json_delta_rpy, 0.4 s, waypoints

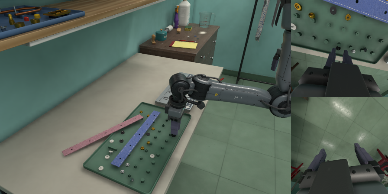R 527 -268 72, 0 0 -100, 0 -100 0, 94. L 154 558 42, 0 0 -100, 82 -57 0, 26. Base. Camera -502 835 627, 83 -19 -52, -23 -97 -1

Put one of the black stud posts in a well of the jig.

{"right": {"position": {"x": -0.2, "y": 0.0, "z": -0.7}}, "left": {"position": {"x": -4.4, "y": 2.8, "z": -23.5}, "rotation": {"roll": -0.5, "pitch": 0.1, "yaw": 0.5}}}
